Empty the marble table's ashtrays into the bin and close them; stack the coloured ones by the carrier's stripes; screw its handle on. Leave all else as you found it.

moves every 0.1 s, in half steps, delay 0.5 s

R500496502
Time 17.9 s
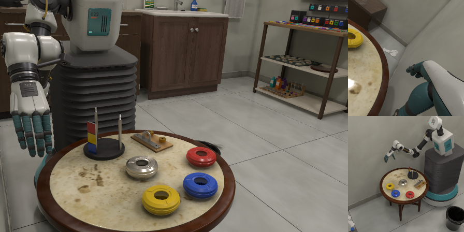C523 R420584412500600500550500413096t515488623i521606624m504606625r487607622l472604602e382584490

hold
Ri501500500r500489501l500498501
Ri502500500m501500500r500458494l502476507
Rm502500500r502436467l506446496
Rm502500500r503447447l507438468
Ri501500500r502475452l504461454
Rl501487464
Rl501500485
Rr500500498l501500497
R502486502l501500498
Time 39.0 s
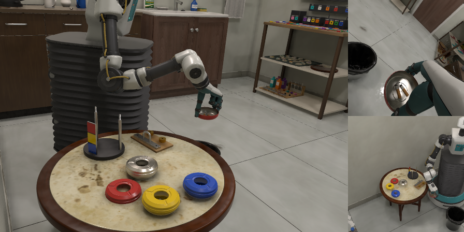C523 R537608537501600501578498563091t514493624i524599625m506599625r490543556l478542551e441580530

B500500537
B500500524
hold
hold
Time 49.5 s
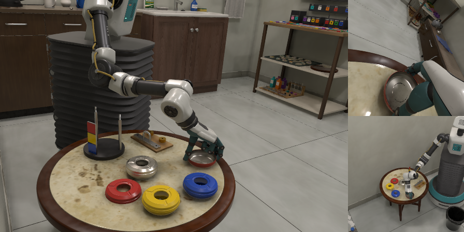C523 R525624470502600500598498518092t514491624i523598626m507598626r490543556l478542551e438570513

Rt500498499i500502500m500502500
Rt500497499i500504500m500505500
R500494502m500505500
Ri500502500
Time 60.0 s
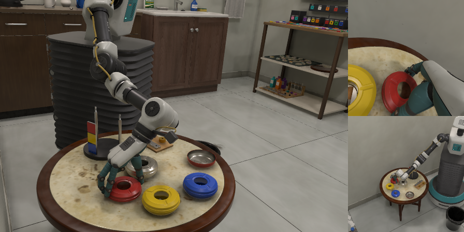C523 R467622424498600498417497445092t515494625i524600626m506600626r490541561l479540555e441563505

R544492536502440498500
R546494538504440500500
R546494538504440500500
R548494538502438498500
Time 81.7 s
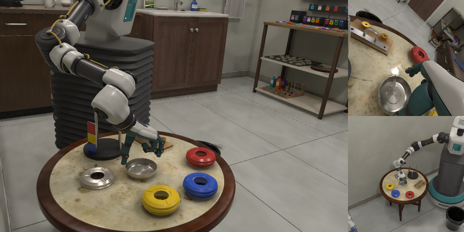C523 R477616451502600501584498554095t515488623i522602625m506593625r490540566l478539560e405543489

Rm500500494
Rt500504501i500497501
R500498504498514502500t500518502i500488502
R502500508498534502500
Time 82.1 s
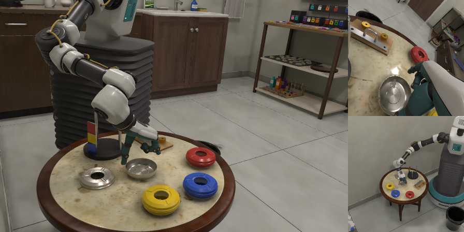C523 R477616451502600501584498554072t515487623i516605624m506545582r490540566l478539560e405543489

R502500512500550502500t500515501i500486501
R502500516500558502500t500511500i500489500
R504502516500556502500t500513500i500489500
R504502514500552502500t500513500i500490500
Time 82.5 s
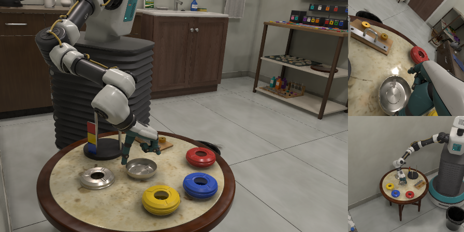C523 R477616451502600501585498553070t515489623i515604624m506544574r490540566l478539560e405543489

R506502512500552502500t500511500i500489500
R506500514498550502500t500509500i500489500
R504500516500550502500t500508500i500488500
R504498512500548500500t500503500i500493500
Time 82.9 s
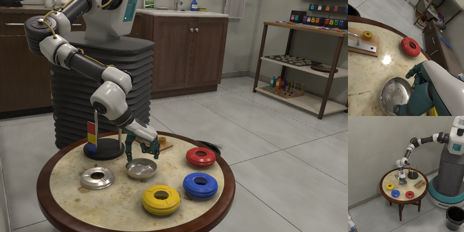C523 R477617453499600500598500521041t515509625i516587626m506544574r490540566l478539560e396535488

R504500510498544500500t500506498i500491498m500500499r500500499l501500499
R502500508498530500500t500504500i500495500m500500501r501500500l501500500
Rt500506498i500492498m500499500r500500499l500500499
Rt499499501i499500501m500500501r500500501l500500501
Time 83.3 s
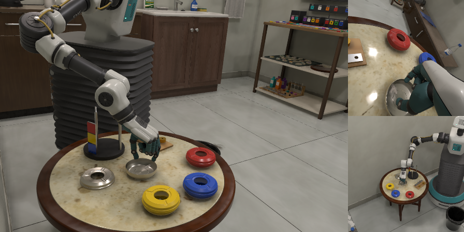C523 R478618455498600501599502489024t515521625i516576626m506544574r490540566l478539560e391534490

Rt500503499i500496499r499500500l500501500
Rt501510498i502490497m500500498r500500498l500501498
Rt500501500i500498500m500500501r500500499l501500500
Ri499504501m500500501r500500501l500500501
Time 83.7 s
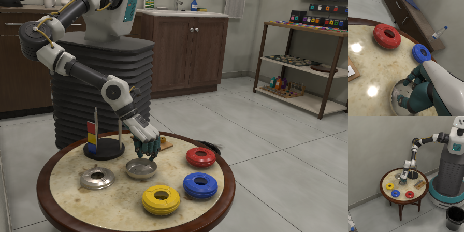C523 R479619457498600501592502460011t515528624i516565625m506544574r490540566l479539559e388541495

R498500502m500500501r500500501
R498510502r500500501
R498520502
R500526502
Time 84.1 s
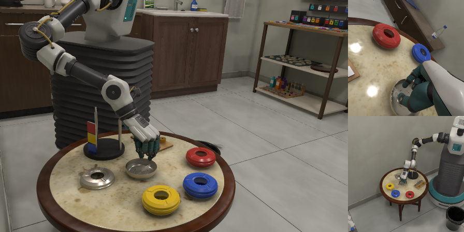C523 R479619457498600501592502460005t515532623i516560624m506544574r490540566l479539559e388541495

R500524502
R498518502
R498508502
R498502502
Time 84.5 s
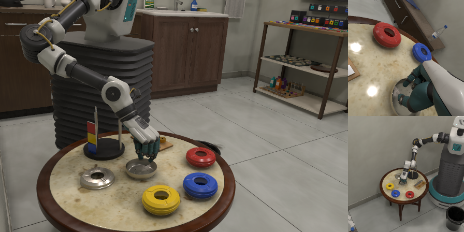C523 R479621457498600501592502460008t515530624i515564625m506544575r490540566l478539560e388543496

hold
hold
Rt500504500i500496500
hold
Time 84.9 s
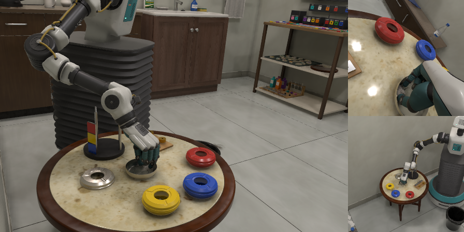C523 R479626457498600501592502460009t515530624i515564625m506544574r490540566l478539560e390551500

hold
Rt500503500i501495500
Rt500503500i501495500
Rt500503500
Rt500503500i501495500
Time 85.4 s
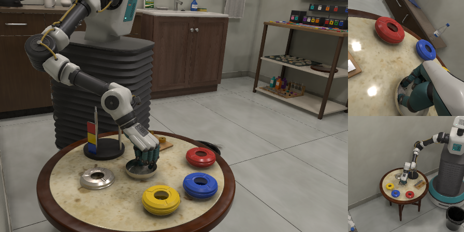C523 R479626457498600501592502460006t515531624i515562625m506543574r490540566l478539560e390551501

Rt500503500i500495500
Rt500503501i500494500
Rt500503501i501494499
Rt500504500i501493498
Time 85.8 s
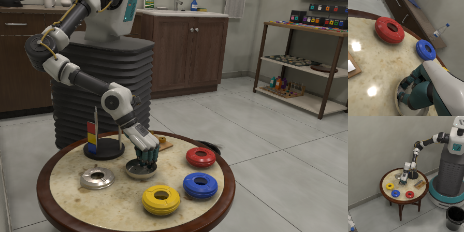C523 R480626457498600501592502460000t515535624i516558626m506543574r490540566l478539560e390551501

Rt500507499
hold
Rt500507499
Ri500498499
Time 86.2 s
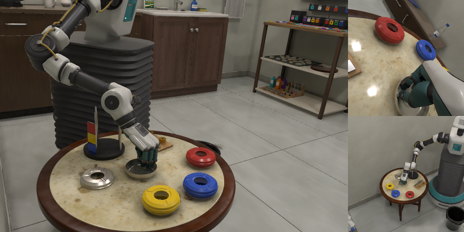C523 R479626457498600501592502460000t515538625i516553626m506543574r490540566l478539560e390551501

Rt500508497i501494498m500500499r500500499l501500499
Rt501513495i502488496m500500497r500500497l501500497
Rt502516493i503483493
Rm500500497r500500497
Rm500500497r500500497l500500498
Ri501485494m500500497l501500498
Rm500500497r500500497l501500498
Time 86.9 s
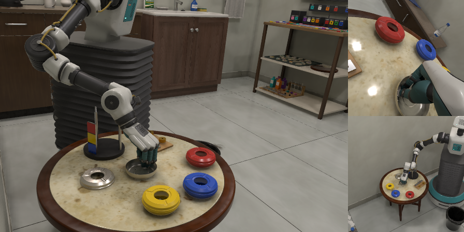C523 R479626457498600501592503460000t515542625i517552626m506543574r490540566l479539559e390551501

Rm500500497r500500497l500501498
R500496502t502516494m500500497l500500498
R500492504t502517494i501485493m500500497r500501497l500500498
R500484506m500500497l500501498
R502480508m500501498l500501498
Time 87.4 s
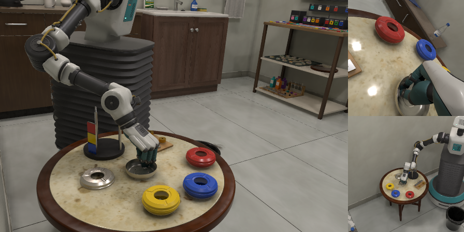C523 R479626457498600501592502460000t515542624i519550626m506544569r490540562l479540556e390551501

R502478506m500501498r499501499
R502478506m500501499l500501499
R500478504r500501499
R498478504i501485494r500501499
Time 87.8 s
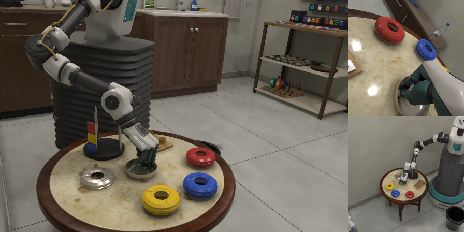C523 R479626457498600501592502460000t514542625i519550625m506544566r490540559l479540554e390551501

R498480502r500502499
R500484502t502510497i501490497m500501498r500501498l500501498
Rt502504499i501496499m501500500r500501500l501500500
Rt501503499m500499503r500499503l501499502
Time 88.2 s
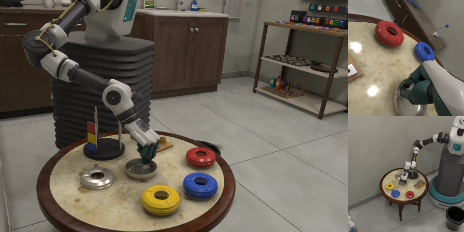C523 R480622458498600501592502460000t514542624i518551625m506545563r490541557l478541551e389548499

R498496502t501503498i501497499m500499506r500499505l501498504
Rt501503498m500499506r500498505l500498505
Rt501504498i501497499m500500504
Rt501503499i500499500m500500503r500499502
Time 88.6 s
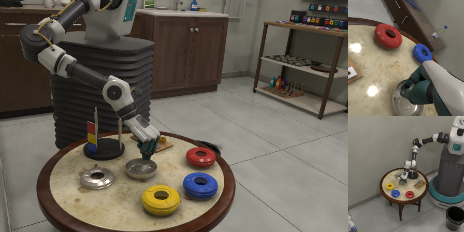C523 R480619458498600501592502460000t513543624i516552626m506545563r490543556l478542551e388543496

Rm500500503r500500502l501500502
Rr500500502
Rt501506498i501498499
Rt501500500i500506501m499499504
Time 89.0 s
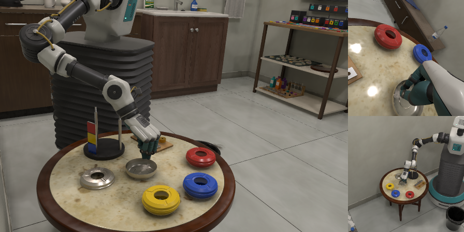C523 R480619458498600501592502460000t514540625i517551625m506544567r490541560l479540554e388543496

Rt500482503i500520504m499502522
Rt499468502i503546501m498523544r500500501l500500501
Rt501458500i506551498m500549549r500500502
Rt502466497i506537496m501559532l500500502
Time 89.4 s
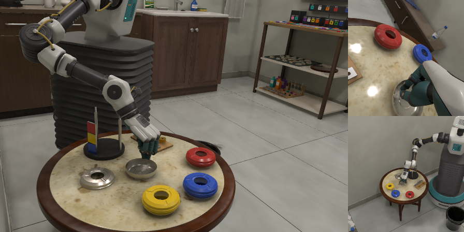C523 R480619458498600501592502460000t514540624i517551626m507544571r490541563l479540557e388543496

Rt502477496r500500502
Rt500487497i502507498m501521500
Rm500507499l500499501
hold
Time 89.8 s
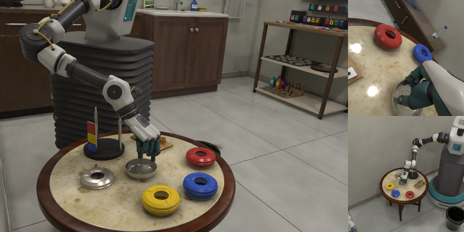C523 R480619458498600501592502460031t514519627i518578629m505552605r490541564l479540558e388543496

R498496502500498500500
R496494498500482500500
R494492492500466500500
R494492490500456500500
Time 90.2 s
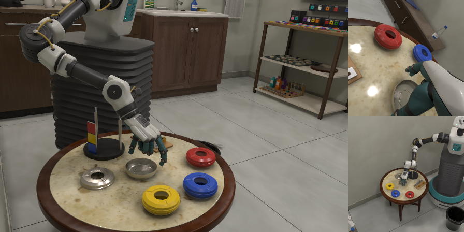C523 R480619458498600501592502460096t515489623i524605625m506604626r490541566l479540559e388543496

R492492490500452498500
R492490490500450498500
R492488490500448498500
R494488490500448498500
R494488490500444498500
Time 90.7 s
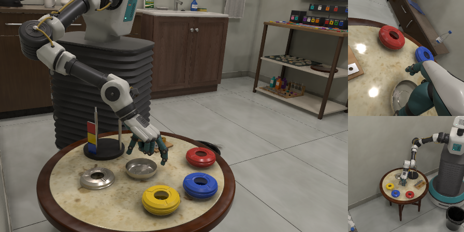C523 R480619458498600501595502468096t515487623i524606624m506606625r490541566l479539560e389539493

R494490492502444498500
R492490492502442498500
R492490490500446498500
R494490492500454498500
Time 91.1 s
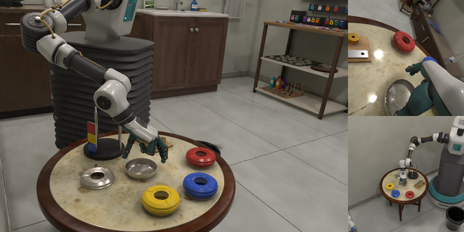C523 R478618455498600500600502506096t515487623i524606624m506606625r490541566l479539560e393534489

R494492496500468498500
R496494500500484500500
hold
hold
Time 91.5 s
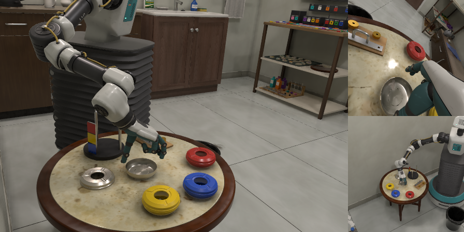C523 R477617452500600501590500545096t515487623i524606624m506606625r490541566l479539560e401541489

hold
R498510502
R498524502
R498530502
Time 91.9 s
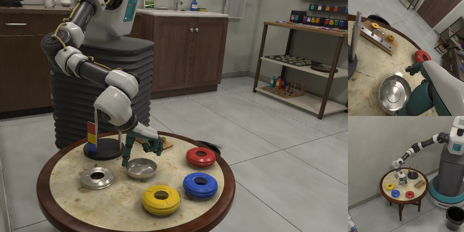C523 R476616450501600501576498565096t515487623i524606624m506606625r490541566l479539560e409545490

R498524502
R498520502
R498516504
R498508502
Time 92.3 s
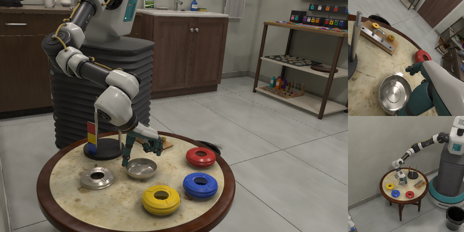C523 R476616450501600501576499565096t515487623i524606624m506606625r490541566l479539560e410546490

hold
hold
hold
Rt500510502i499488501m500488500
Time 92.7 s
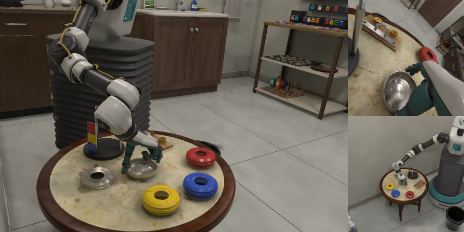C523 R476623450501600501576499565096t515487623i524606624m506606625r490541566l479539560e413550492

hold
Ri500488500m500489500
Rt501508502i500501501m500502500l500500499
Rt501518504i500498502m500499501r500500497l501500498
Rt501527504i499493503m500495501l501500497
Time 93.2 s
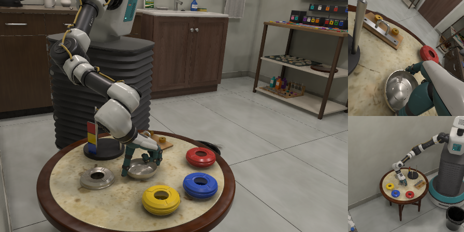C523 R476625450501600501576499565096t515487623i524606624m506606625r490541566l479539560e414551493

Ri499487503m500490501
Rt500521502i499485503m500488500r500500497l501500497
R502490506
R506474514r500500497l501500497
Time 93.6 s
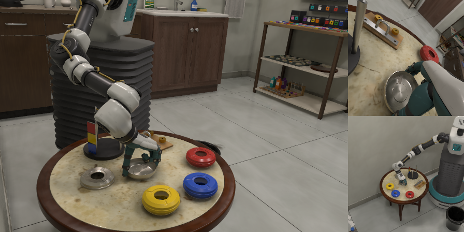C523 R476624450501600501576499565093t515492624i524600625m506600625r490541566l478539560e414551492

R520466534500498500500t501522502m500490500r500500497
R540468562l500500498
R554474584500496500500r499501497l500501498
R558476592
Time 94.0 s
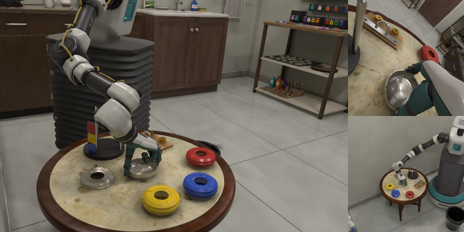C523 R476624450501600501576499565091t515495625i524602625m506601626r490540562l479539556e414551492

R558476592500496498500
R558478592r500501498l500501499
R558478590500496500500
R560476592502496500500
